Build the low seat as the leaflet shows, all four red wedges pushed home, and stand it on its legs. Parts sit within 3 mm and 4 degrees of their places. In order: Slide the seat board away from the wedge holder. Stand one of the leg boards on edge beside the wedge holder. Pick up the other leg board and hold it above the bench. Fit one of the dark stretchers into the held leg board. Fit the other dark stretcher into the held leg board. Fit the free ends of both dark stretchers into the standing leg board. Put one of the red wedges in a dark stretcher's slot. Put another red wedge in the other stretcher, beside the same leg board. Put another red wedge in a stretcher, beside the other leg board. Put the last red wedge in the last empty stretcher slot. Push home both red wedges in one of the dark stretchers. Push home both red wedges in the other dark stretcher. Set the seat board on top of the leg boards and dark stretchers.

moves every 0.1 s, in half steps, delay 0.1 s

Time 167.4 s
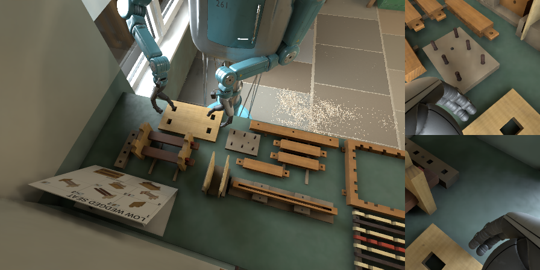C564 R444700386543580458414550505070t515505624i521589626m504590625e417621465 L507700368441580487423450541070t515496625i521411625m504410625e579646419

R501522501 L499522501
R503518500 L499518501
R507510498 L493510502
R514504496 L486502504
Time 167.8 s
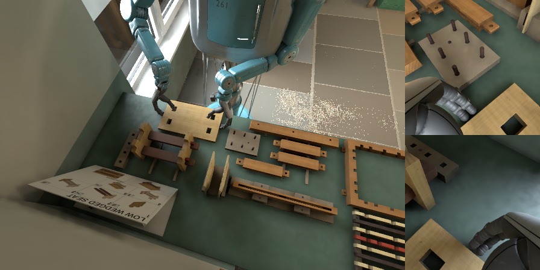C564 R445705386543580458414550506070t515505624i521589626m504590625e419624465 L506705368441580487423450541070t515496625i521411625m504410625e578646419

R519500493 L479500505e488498489
R521500495 L479500505e489498485
R518500495 L482500505m500502501e492500490
Ri501496500m500496501 Li500504501m500504501e496500496
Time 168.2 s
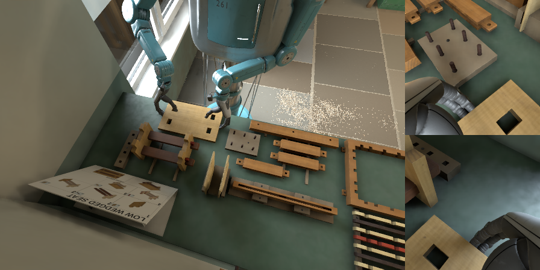C564 R447705385542581458413548507074t515505624i521593625m504593625e420625464 L504705369443581486422452540074t515496625i521407625m504407625e576646417

R513500495i501494501m500494501 L487498502i500506501m500506501
R511496497i500493501m499493501 L489496503i500507501e504500490
R510490495i500492501m499492501 L490490502i500509501m500508501e507500490
R510480495i500491500m499491500e490490496 L490480502m500509500
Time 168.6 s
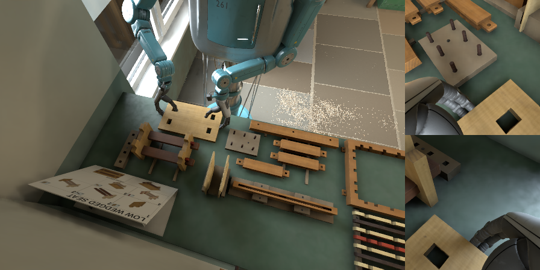C564 R447704385541581458413548507075t515504624i521594625m504594625e420626464 L504704369443581486422452540075t515496625i521406625m504406625e576646416

R510464495i500490500m500490500 L490464502i500510501m500510500
R511454497i500489500m501489499 L492452503i500511501m500511500
R508448497i500496500m501487499 L492446503i500511500m500511499
R500448497i500503500m501494499 L499448501i500499500m500504500
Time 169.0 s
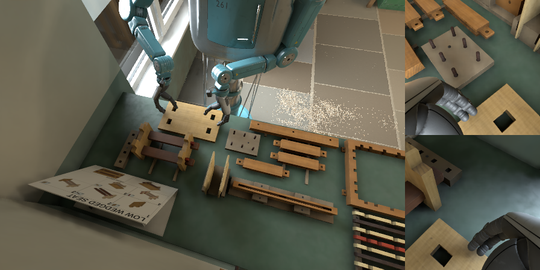C564 R448697385543580458413549506066t515504624i521584625m504587625e418623464 L503696369442580487423451541066t515496625i521415626m504414626e577646416

R497450500i500505500m500503500 L501450499i500495500m500496500
R497452500m500506501 L501454499i500494500e501498493
R500462500i500502500 L501462499m500496500e500498492
R500474500 L501474499e498500496
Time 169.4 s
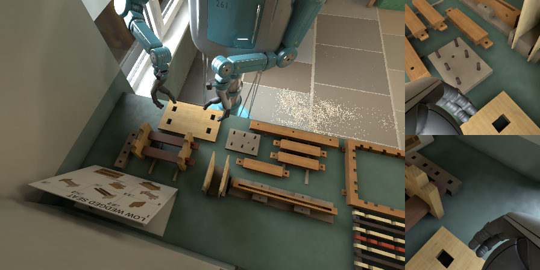C564 R448686385543580458413550506069t515504625i521588625m504588625e415619464 L503686369441580487423450541068t515495625i521412626m504412626e577646416

R500486500m500501500 L500486500e499500499
hold
hold
hold
R492526503 L508526497
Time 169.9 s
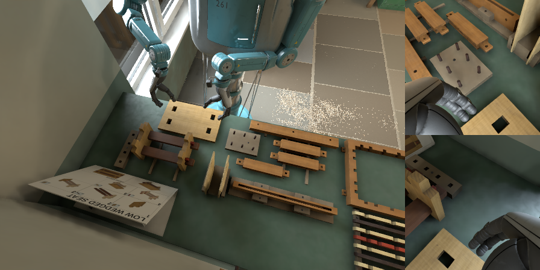C564 R448683385543580458414550506070t515504624i521589625m504590626e413618464 L503683369441580487423450541069t515495625i521411626m504411626e576646415

R483550506499500501500 L515552495500500503500
R483566506e510512504 L518568495
R486570506e513516498 L514570496
R492562503 L508564500
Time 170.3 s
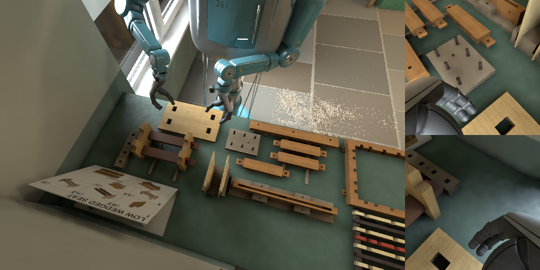C564 R445692386543580457413549506070t515504624i521589625m504590626e415619465 L505693368440579487424449541069t515495625i521411626m504411626e580646416

R499548501 L503550500
R501534501 L499536501
R500526500 L499526501
R500514500 L500514500
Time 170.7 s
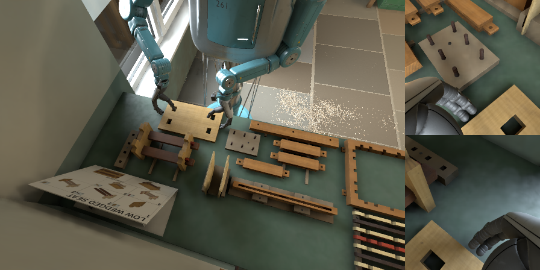C564 R444703386543580457413549506070t515504624i521589625m504590626e418623465 L506704368440579487424449541069t515495625i521411626m504411626e580646417

R501506501 L500504500
R507502498 L492504503e495498493
R515502495 L485502505m500497501
R521502492 L479502505m500496501
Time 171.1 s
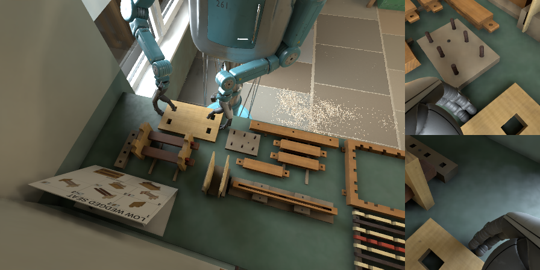C564 R445705386542580457413549506069t515504624i521589625m505588625e419624465 L506705368441579487424450541068t515495625i521411626m504413625e579646416

R522502493 L475502507
R519502493 Lm499498501
Ri500497501
Ri500495501m499497501 L486506504i500505500m499502502
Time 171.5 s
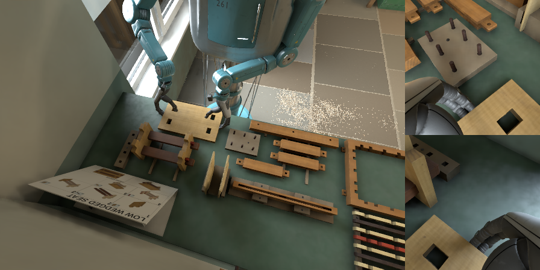C564 R447705385540581457412547507073t515504624i521593625m505592625e421626464 L504705369442581486422451540073t515495625i521407625m505407624e577646416

Rm499496501 Li500506500
Ri500494501m499495501 Li500507500m499503502
R513502495i500493501 L486504504i500508501m499504503
R514500496i500492501m499494501 L486500504
R514496496 L485496505i500509501
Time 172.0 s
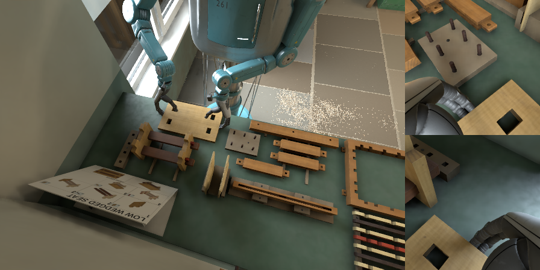C564 R447705385540581457412547507074t515504624i521593625m504593625e421626464 L504705369443581486422452540073t515496625i521407625m504408625e577646416

R513492495i500491501m499492501 L485494505m499505502
R513488495i500489500 L486492504i500510500m499506501
R514486494m500490500 L486488504m500508500
R514486494i500488500m501489499 L486486504i501511500
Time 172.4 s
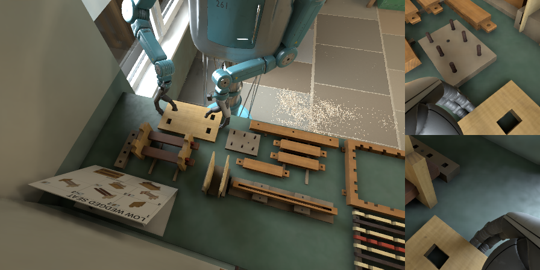C564 R447703385541581458412548507074t515504624i521593625m503594626e420625464 L504704369443581486422451540074t515496625i521407625m503406627e577646416

R515486495i500488500m501489499 L486484504i501512501m501509500
R515490495i500487500m501488499 Li500513501m500510500
Rm501488499 Lm500511499
Rm501488499 Li500514501m500512499
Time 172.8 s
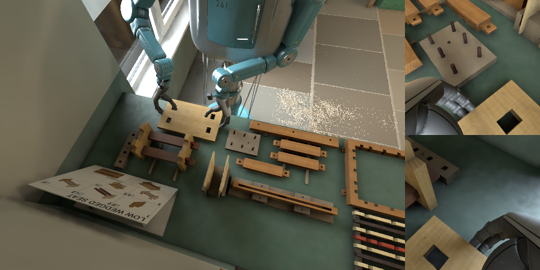C564 R446702385540581458412548507072t515504624i521591625m504592625e419624464 L504703369442581486422451540074t515496625i521407625m503406627e577646416

Ri500488501m501488499 Lm501512498
Ri500487501 Li500515500m501513498
Rm501488499
Lm500512498
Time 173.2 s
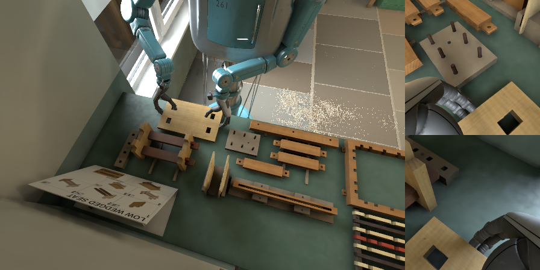C564 R446702385540581458412547507072t515504624i522591625m504591625e419624464 L504703369442581486422451540071t515496625i522409625m504409625e577646416

Rm500487499 Li500514500
Ri499486500m500487499 Lm501512499
Lm501511499
Li499514500
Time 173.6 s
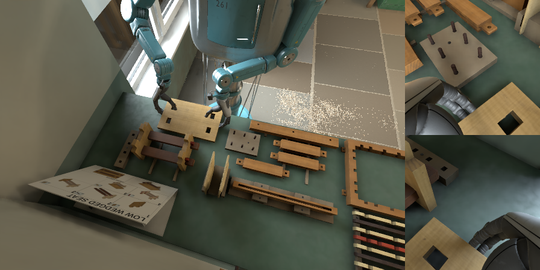C564 R446702385540581458412547507071t515504624i521590625m504590625e419624464 L504703369442581486422451540070t515496625i522410625m504410625e577646416

Rm501487499
R519500493 L483496504
R519506493i499486500 L483502504m500512499
R521510495 L483506504
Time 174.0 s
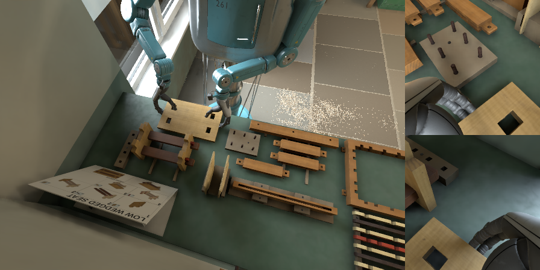C564 R446702385540581458412547507070t515504624i521589625m504590625e419624464 L504703369443581486422451540070t515496625i521410625m504410625e577646416

R519512493 L483508504
R517510494i500487500 L486506504m500511500
R510506495 L493504502
R504502498e493494499 L499502501
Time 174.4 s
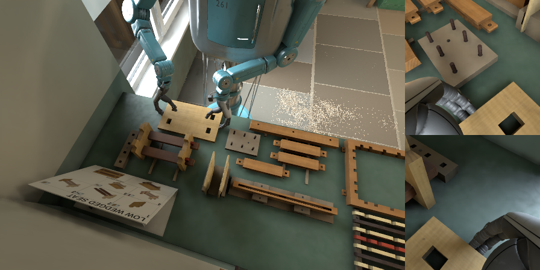C564 R445705386540581458412547507069t515504624i521588625m504588625e420625464 L505705368442581486422452540067t515496625i521414625m504413625e577646416

R497498500 L506500500i500509501
R494496500504498493500i500491500m500492499 L506498497507502504500i500506501m500504500
R494496495512498487500i500494500m500496499 L503498494517502505500i500503501m500501500
R495496490520498481500i500498500m500499499 L501496490527502506500i500501500m500498500e499496472
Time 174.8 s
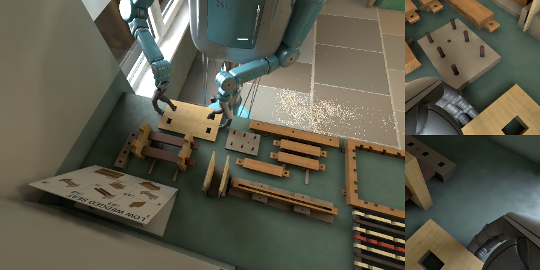C564 R444705386543581460414550508061t515504624i521581626m505581625e419624464 L507705368441580489423449539061t515495625i521419626m504419625e579646416

R495496487523498480500i499500500m500502500 L499496489531502504500i500498500m501497500
R497496489522496482500i500502500m500504500 L500496492530504503500i500497499m500495500
R498496493518496486500i500504500m500505501 L500498494521504503500i500496499m500494500
R498498496511498491500i500504500m500506501 L501498496513502501500i500496499
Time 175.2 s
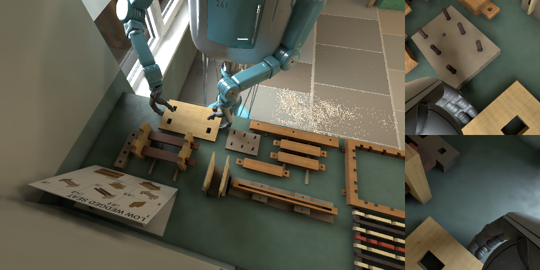C564 R443704385554579473421559515063t515504625i521582626m505583624e417622458 L507705367439579507426440529064t515495625i521417626m504415625e578645411

Ri500505500m500505501 L500498497506500500500i500495500m500497500
Ri500504500 Li500496500
Ri500504500 L500500500
Rm500501500
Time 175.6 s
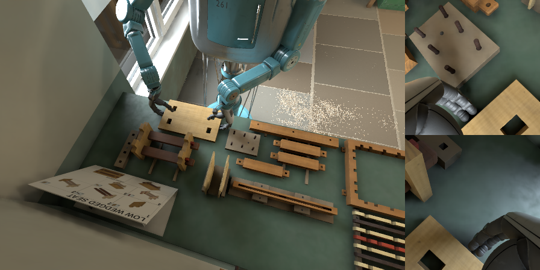C564 R443704384557579476422561516069t515504624i521588626m504589625e417621456 L507704366439578510426438527069t515495625i521411625m504411625e577645409

R501500501
R503502503501500499500 L497502500
R507504501 L493502502
R513502498 L487500505500502500500
R514500496 L485500505m500499500
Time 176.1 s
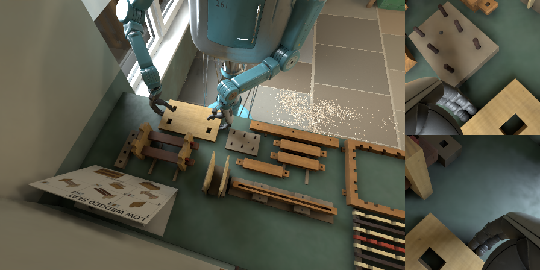C564 R444705385557579477423561517070t515504624i521589626m504589625e417622456 L506705367439578510426438527069t515495625i521411625m504411625e577645409

R517500496 L483500506
R518500495i501499500 L482500505
Ri501497500 Lm500502501
R513498495m499496500 L487498505
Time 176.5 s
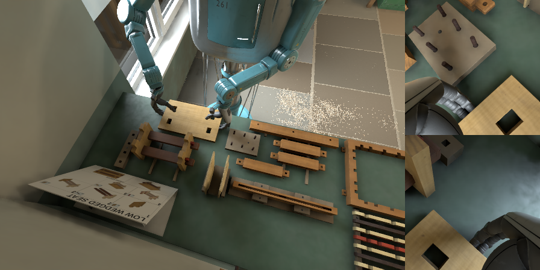C564 R445704384556580477422560517073t515504624i521593625m505593625e418622455 L504704367440579510425440527073t515496625i521408625m504408625e575644409

R511492497i500494500m499495500 L489492503i500505501m500504501
R511484497i500493500m499494500 L489484503i500506501m500505501
R510476498i500492500m500492500 L492476503i500508501m500507501
R508470497i500491501 L492470503i500509501m500509500
